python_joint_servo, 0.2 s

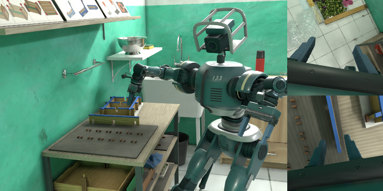R joints 107 114 -93 137 -104 99 70, 266 -476 155, 20 -26 -94, -77 -64 1, 40. L joints 66 117 -52 135 -83 63 24, 339 415 228, 55 -1 -83, -2 -100 1, 84. Torso joints 315. Base. Camera 1273 1058 681, -57 -78 -26, -80 59 -3
right.servo_j([1.876, 1.981, -1.627, 2.384, -1.820, 1.720, 1.226])
right.gripper.move(0.040)
left.servo_j([1.151, 2.040, -0.901, 2.348, -1.455, 1.094, 0.416])
left.gripper.move(0.084)
torso.move(0.315)
base.move(0.000, 0.000, 0.000)

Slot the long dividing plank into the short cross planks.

right.servo_j([1.870, 1.978, -1.638, 2.370, -1.832, 1.703, 1.217])
